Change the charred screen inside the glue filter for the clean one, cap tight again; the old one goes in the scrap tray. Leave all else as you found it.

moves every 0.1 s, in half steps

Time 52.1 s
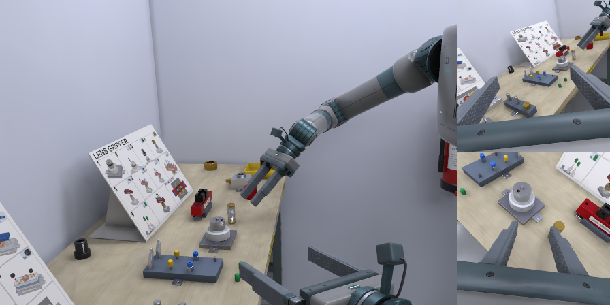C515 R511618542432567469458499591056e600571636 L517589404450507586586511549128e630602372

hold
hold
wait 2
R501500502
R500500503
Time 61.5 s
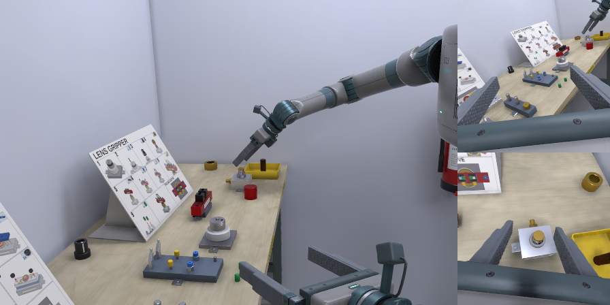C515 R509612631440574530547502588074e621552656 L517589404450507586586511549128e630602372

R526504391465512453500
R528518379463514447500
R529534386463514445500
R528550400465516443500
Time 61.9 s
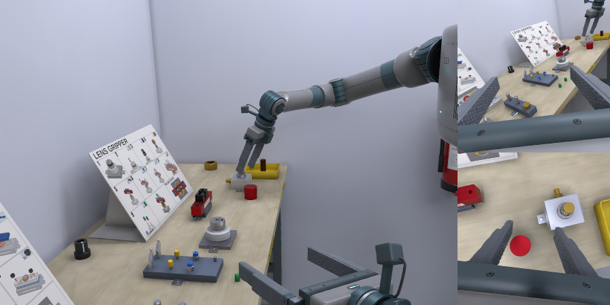C515 R513616612466593517555505583074e608553650 L517590404450507586586511549128e630602372

R526558425468516444500
R523556454468518444500
R518540474474514454500
R512522490482510470500
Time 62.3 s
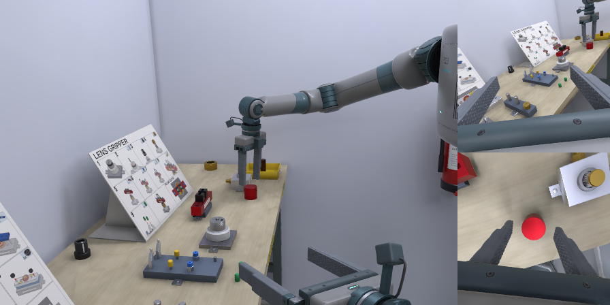C515 R516625604496600502564501577074e596557641 L517590404450507586586511549128e630602372

hold
hold
hold
hold
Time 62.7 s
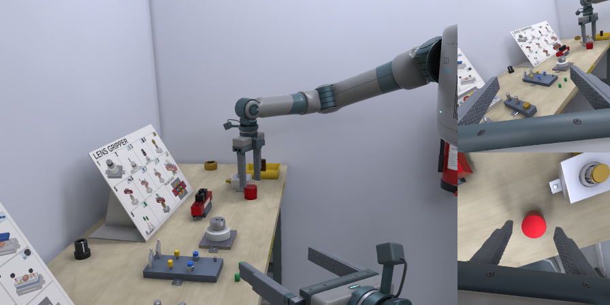C515 R516625604500600500565500576074e594558639 L517589404450507586586511549128e630602372

R500524500500500500492
R500548500
R503564500
R503560500
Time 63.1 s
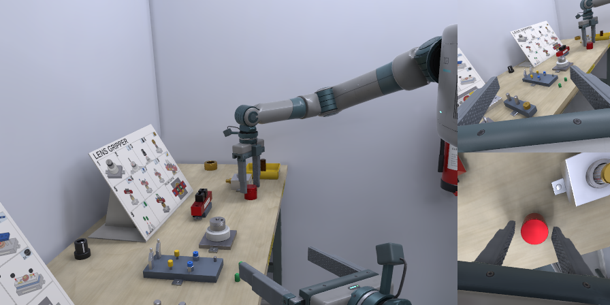C515 R516633604500600500565500576066e594560638 L517590404450507586586511549128e630602372

R503540500
R503524500
hold
hold
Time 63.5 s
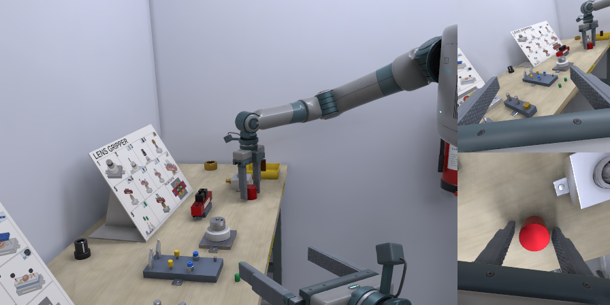C515 R516637604500600500565500576066e595562637 L517589404450507586586511549128e630602372

hold
R501498502501500502460
R501498502501500502460
R503498500500500500460
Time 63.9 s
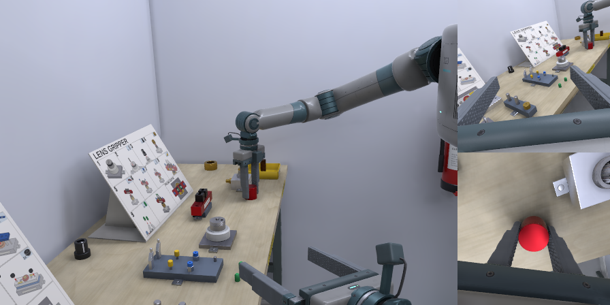C515 R516637604500600500565500576046e595563637 L517589404450507586586511549128e630602372

R503498500500500500490
R503492500500500500490
R503470500500500500490
R501444502
R500432500
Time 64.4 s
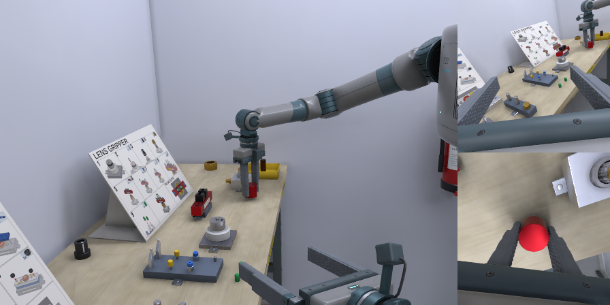C515 R516634604500600500565500576046e595561638 L517589404450507586586511549128e630602372

R503438500
R503460500
R503478500
hold
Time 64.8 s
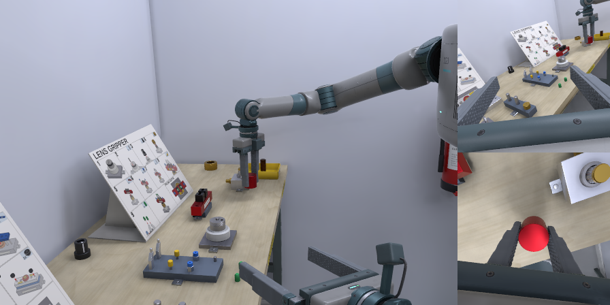C515 R516626604500600500565500576046e594558639 L517589404450507586586511549128e630602372

hold
hold
R500466503498516501500
R499434508498530501500
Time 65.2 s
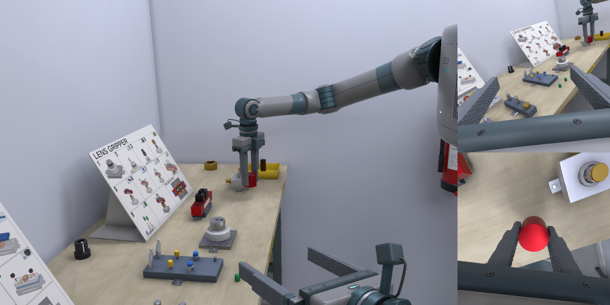C515 R516624604500600500568500574046e594558639 L517589404450507586586511549128e630602372

R495412534500544500500
R490416559500546500500
R484440590500548500500
R477464609500548500500
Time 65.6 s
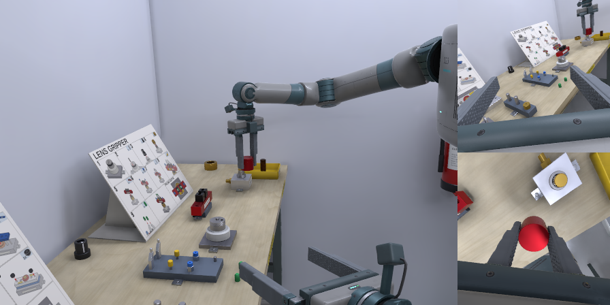C515 R514611614500600500584501554046e594552642 L517589404450507586586511549128e630602372

R478484616500550500500
R479496610500548500500
R483510591501542502500
R486524570501534502500
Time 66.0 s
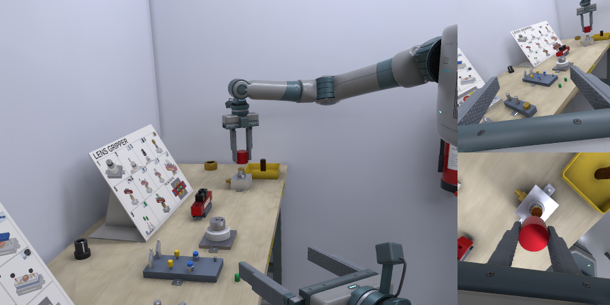C515 R510612631500600499595500530046e595550643 L517589404450507586586511549128e630602372

R492540543503522500500
R495550522
R501552507
R501548502
